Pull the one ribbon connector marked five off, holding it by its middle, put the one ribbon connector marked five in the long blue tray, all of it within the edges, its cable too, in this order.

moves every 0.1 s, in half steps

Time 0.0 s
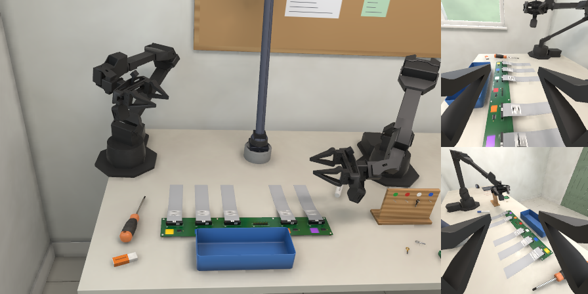C531 R465622508589517458458495409066 L570652481401511508509506599066

R500492498498500500500 L498482498496500504500
R504490494494498506500
R509490484485498515500
R523488475472492535500
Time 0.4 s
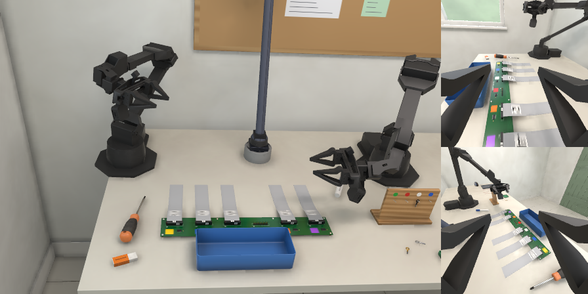C531 R465623507589519458459491409066 L570652481401511508509506599066

R540490464457486554500
R552494457446478569500
R561498453438472579500
R561500449434466580500
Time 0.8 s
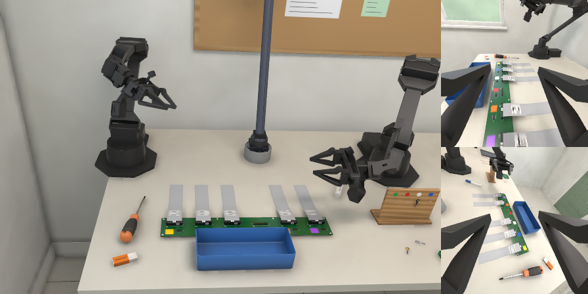C531 R473624501583541461480457412066 L570652481401511508509506599066

R563500447432460580500
R563504447432454578500
R563508447434450576500
R563512449438444575500
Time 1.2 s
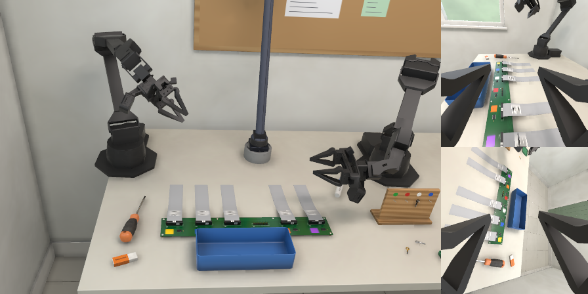C531 R483628494570562464526431432066 L570652481401511508509506599066

R565516449442438573500
R567520452444434569500
R567524454448430567500
R565528453452426564500
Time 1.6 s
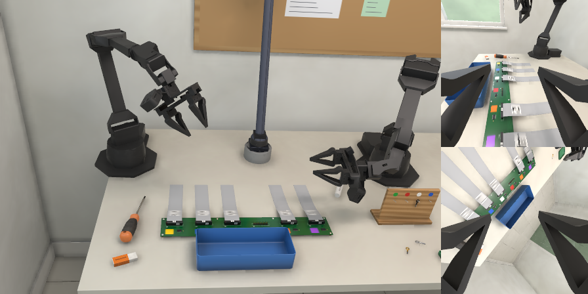C531 R492634487555577467571437470066 L570652481401511508509506599066

R563534453457422562500
R563538451459420558500
R565542453463418554500
R565544455465414552500
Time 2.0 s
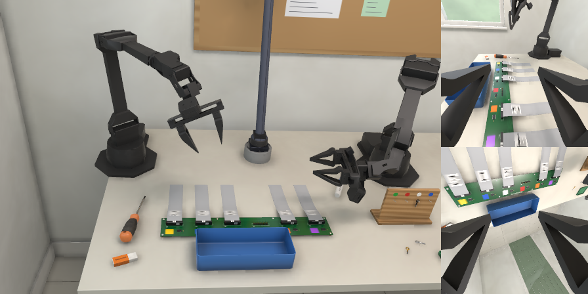C531 R501642480540587472591463518066 L570652481401511508509506599066

R562548457469412550500
R558552457471410547500
R556554459476408545500
R554558461480406541500
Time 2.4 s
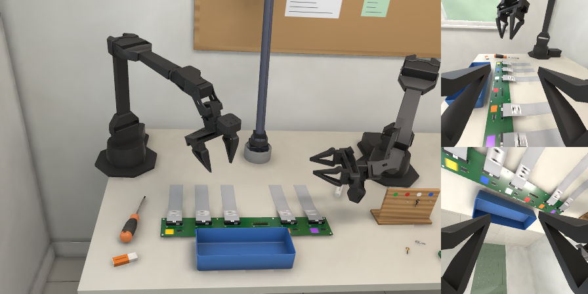C531 R509653474528593478576493565066 L570652481401511508509506599066

R552562463484406539500
R548566465488404537500
R546570466492404536484
R546564470500406534500
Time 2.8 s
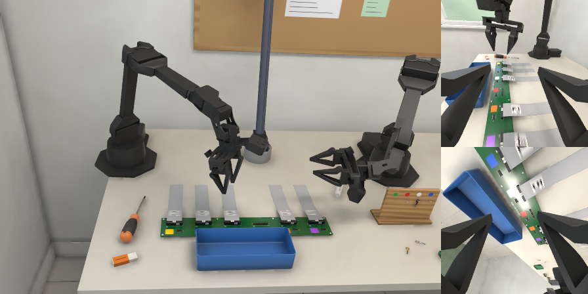C531 R516667469516598485531509595058 L570652481401511508509506599066

R550556473506412530500
R541556480513430527500
R523568487515458523500
R506570496513480517500
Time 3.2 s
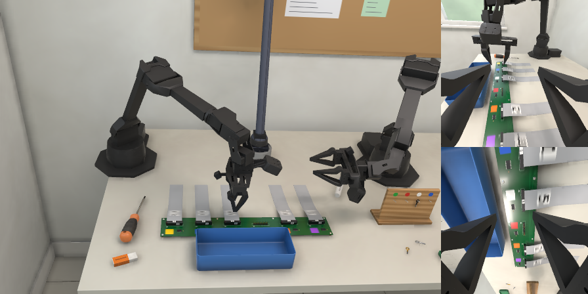C531 R520677466504600496496504600050 L570652481401511508509506599066

R496558502507492510500
R496534500502496504500
R496514498
R498504498
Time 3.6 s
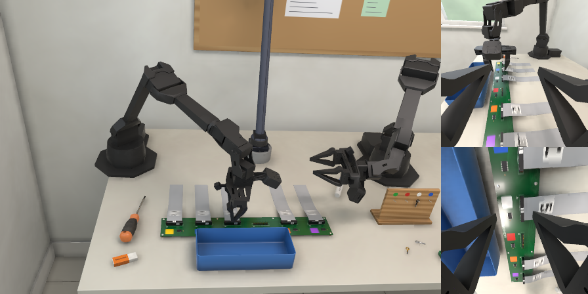C531 R519687467499600500493499600050 L570652481401511508509506599066

hold
hold
hold
R502490498498498498464
R508484506496500494500
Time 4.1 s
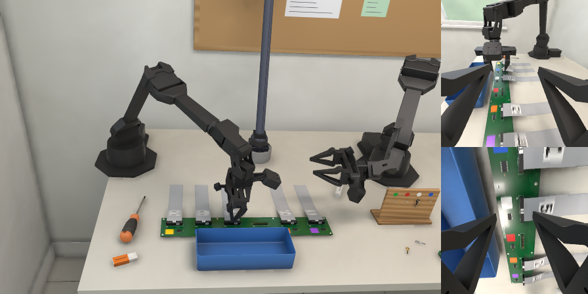C531 R519687467499600500493499600047 L570652481401511508509506599066

R513478517497500490500
R517482525497502486500
R519486527
R515500519497500490500
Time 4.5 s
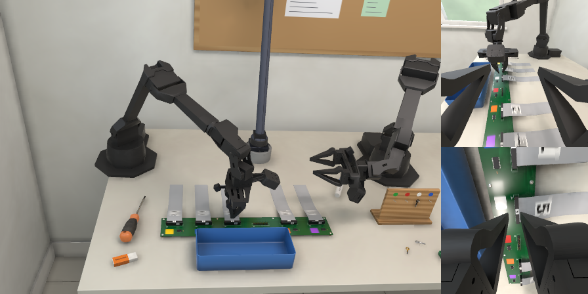C531 R519689469501600501493499600016 L570652481401511508509506599066

R507514510498500496500
R504512502
R502508498498500500500
hold
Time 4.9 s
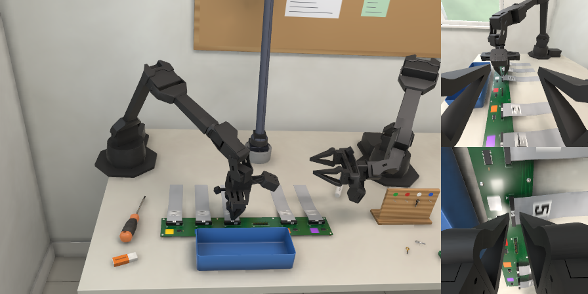C531 R520693471502600501493499600014 L570652481401511508509506599066

R504496496
hold
hold
hold
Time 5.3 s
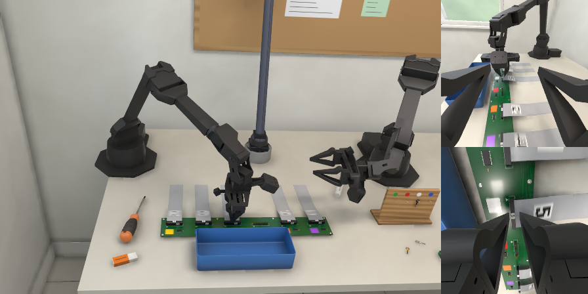C531 R519694471501600501493499600014 L570652481401511508509506599066

hold
R508488492496498496500
R509486486494496496500
R509488486
R509492486
R507498490
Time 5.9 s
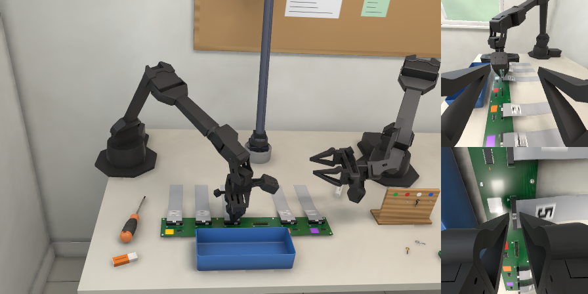C531 R520695470501600501492500600014 L570652481401511508509506599066

R506502492498500498500
R504500492
hold
hold
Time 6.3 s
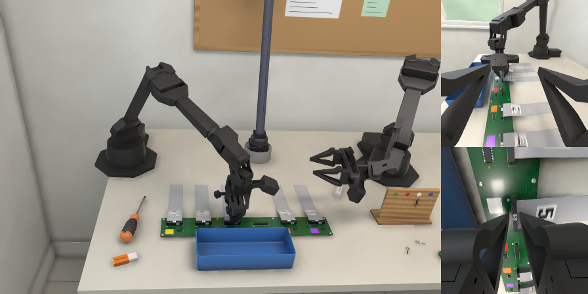C531 R520695470501600501492500600014 L570652481401511508509506599066

R504496492498500498486
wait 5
R509470490494500494500
R513446489491500489500
R515430485489500485500
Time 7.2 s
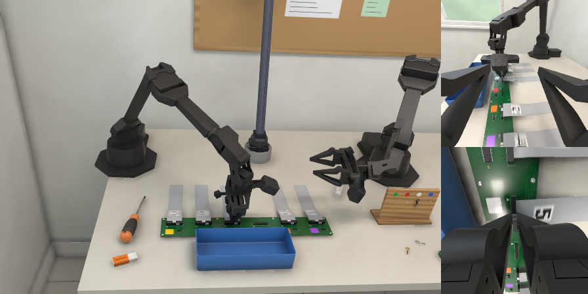C531 R520696470501600501491499600005 L570652481401511508509506599066

R519416483487500483500
R523402481485500481500
R525390479483500479500
R527376475481500477500
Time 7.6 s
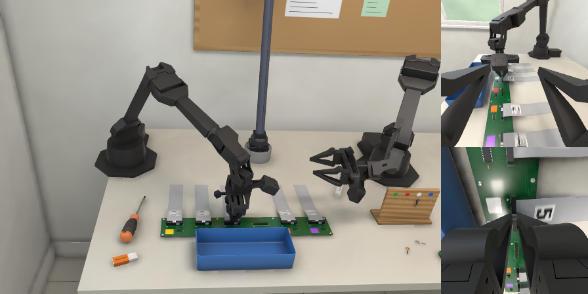C531 R520695470501600501492499600005 L570652481401511508509506599066

R529366476
R525368477
R521376481485500481500
R515384485487500485500
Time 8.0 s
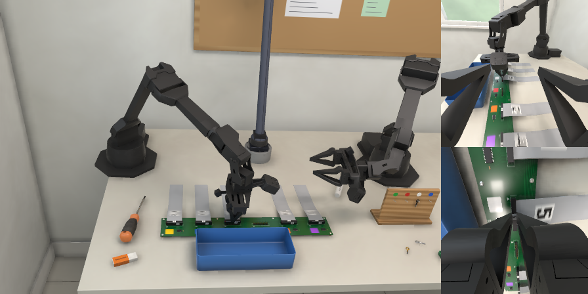C531 R520694470500600501492499600005 L570652481401511508509506599066

R511390489491500487500
R504434494
R500464496498500498500
R504466494
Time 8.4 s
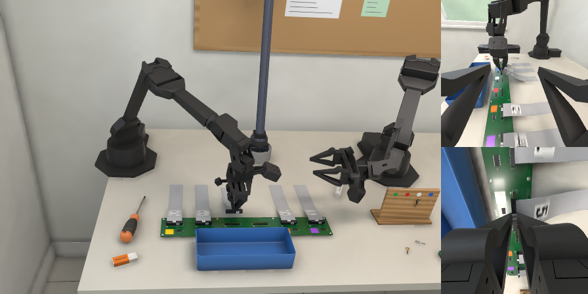C531 R520685470503600500491501600005 L570652481401511508509506599066

hold
hold
R511432491492500492500
R511394489491500487500
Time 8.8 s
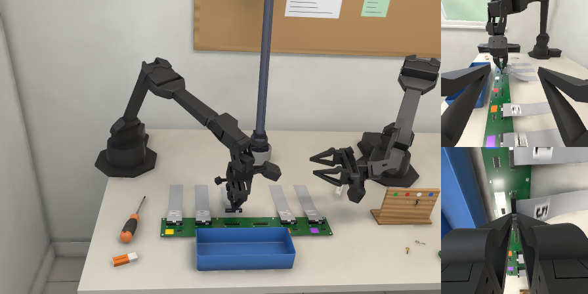C531 R520684470502600500491500600005 L570652481401511508509506599066

R511352489487500483500
R509322488483500479500
R503312488477500473500
R499316484472502468500
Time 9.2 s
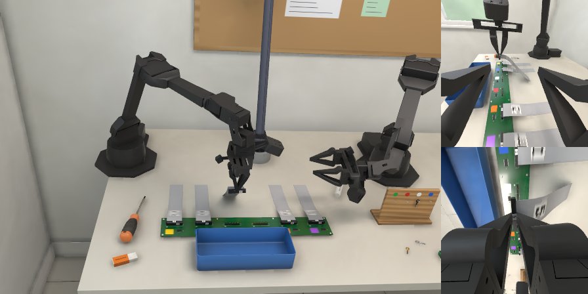C531 R521663469509599494492506599005 L570652481401511508509506599066

R496330472470514462500
R494348460470528460500
R495374452476546461500
R495398450484556461500
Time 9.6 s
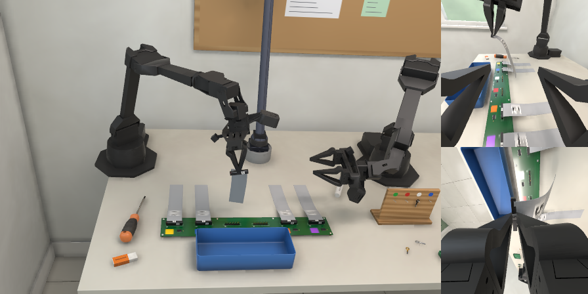C531 R520648465522596482505517598005 L570652481401511508509506599066

R499426448490560463500
R503448444496562468500
R503458442500564470500
R501466440504564470500
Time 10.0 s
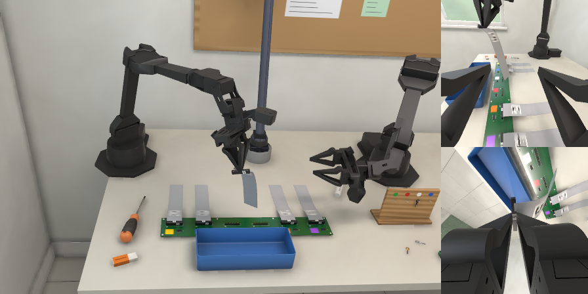C531 R521642457528592472544513589005 L570652481401511508509506599066

R501478442510564472500
R499478442513564475500
R499476444515564475500
R499476446515564475500
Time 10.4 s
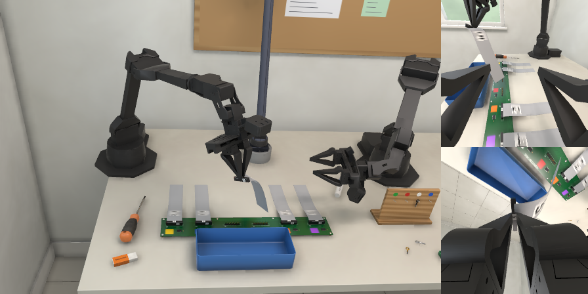C531 R521642449529591470573499568005 L570652481401511508509506599066

R499478448515564475500
R501482452515562475500
R500486460515560475500
R498486468513558475500
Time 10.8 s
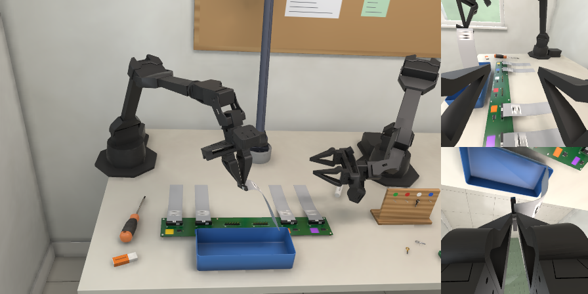C531 R521643442529591470591484538005 L570652481401511508509506599066

R499486476511550477500
R499482480507542480500
R501480484503530484500
R501478488501522488500
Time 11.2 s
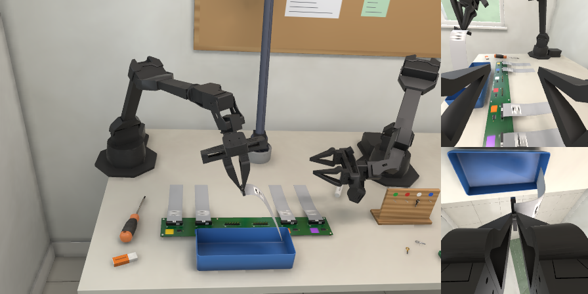C531 R520644440529591469595475517005 L570652481401511508509506599066

hold
hold
R498474492496504494500
hold
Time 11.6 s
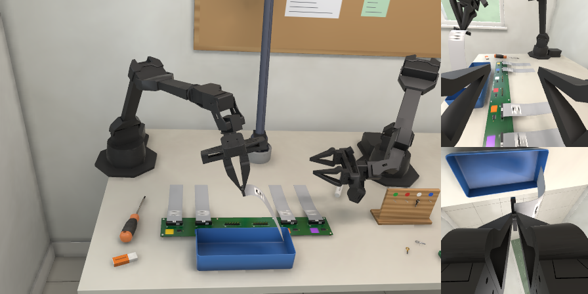C531 R521644440529591469596473513005 L570652481401511508509506599066

hold
R498476494
hold
hold
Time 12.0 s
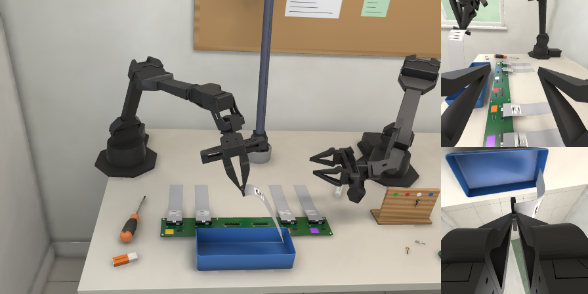C531 R520644440529590469596473512005 L570652481401511508509506599066

hold
R498496496498502500500
R498516498502502504500
R496538500505500510500
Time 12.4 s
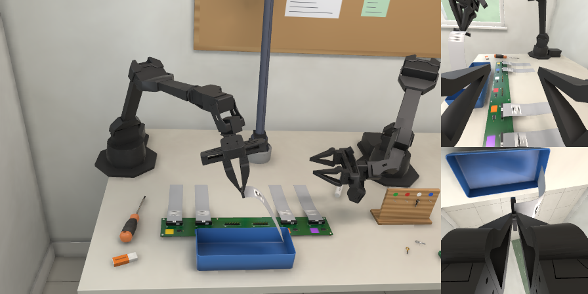C531 R520646440528591470596475512005 L570652481401511508509506599066

R492554502511500515500
R480566501515500521500
R464574496519500525500
R448574493521500527500
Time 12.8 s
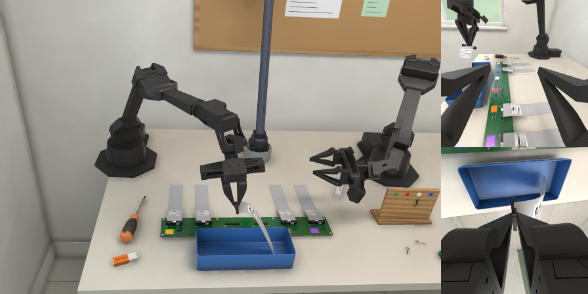C531 R518658440518596478598484510005 L570652481401511508509506599066

R437570489521500527500
R429570486521502527500
R431572486519502527500
R443580487517500523500
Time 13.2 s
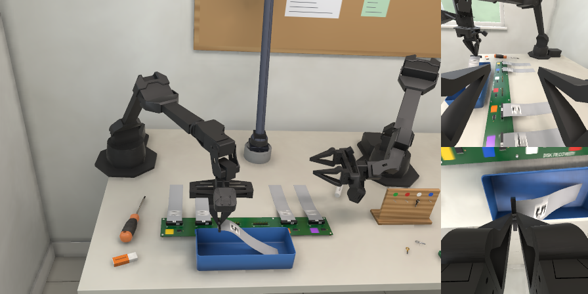C531 R507673439501600492600500509005 L570652481401511508509506599066

R457586490513500519500
R472590492509500513500
R484588493504502506500
R494574494
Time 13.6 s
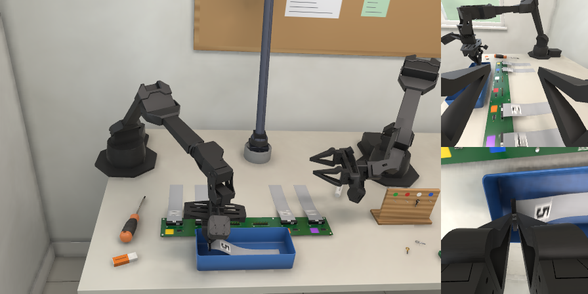C531 R503689439493600499599507509005 L570652481401511508509506599066

R496556492
R496536492
R496520494
R496506494
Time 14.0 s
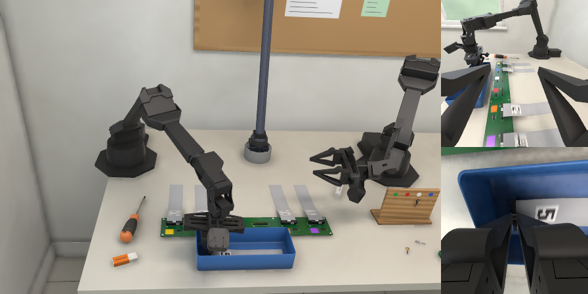C531 R503696439493600499599507509005 L570652481401511508509506599066

hold
hold
hold
R498488494498502500510
R500480494496502498508
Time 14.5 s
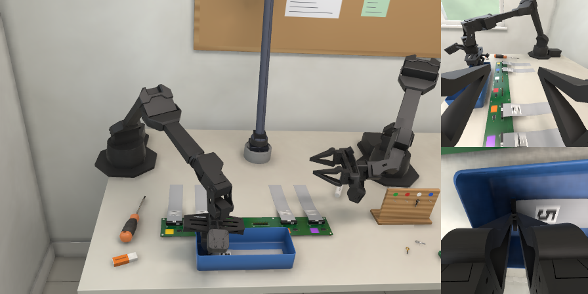C531 R503697439493600499599507509005 L570652481401511508509506599066

R507446490492500496500
R515408489488500491500
R517372491488498491500
R518344493487498489540
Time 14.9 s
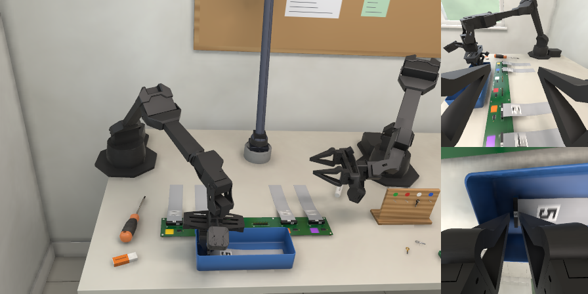C531 R502693439493600499599507509013 L570652481401511508509506599066

R512340503483496485540
R507354510479496479540
R501372514471498472539
R495396518468498468500
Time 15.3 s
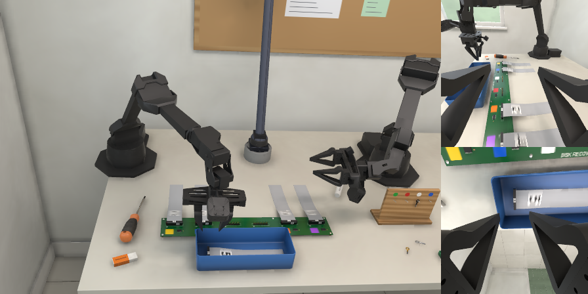C531 R503675440500600492600501509045 L570652481401511508509506599066

R487414519464498464500
R479424521462498462500
R469430524464500464500
R463436526468502470500
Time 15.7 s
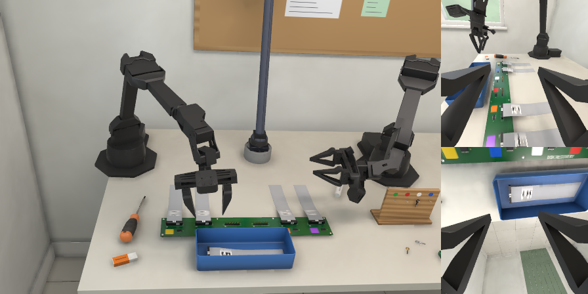C531 R502668443515596478599488511066 L570652481401511508509506599066

R465444526475502479500
R473454523481500485500
R483462515
hold
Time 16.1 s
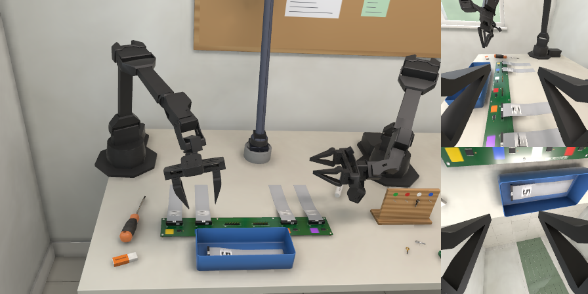C531 R497664448524592468597479513066 L570652481401511508509506599066

hold
hold
hold
hold
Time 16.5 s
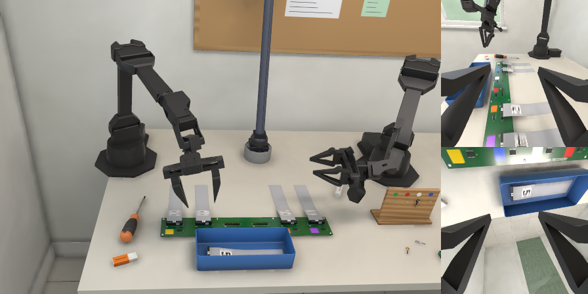C531 R496664449524591468597479513066 L570652481401511508509506599066

hold
hold
hold
hold
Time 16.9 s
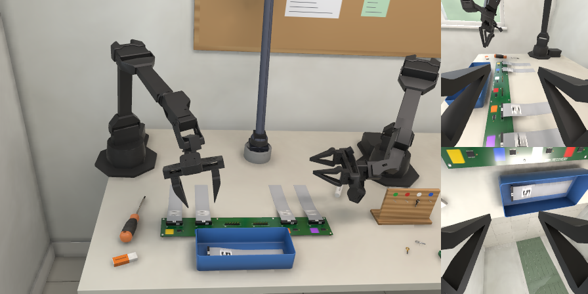C531 R496664449524591468597479513066 L570652481401511508509506599066

done
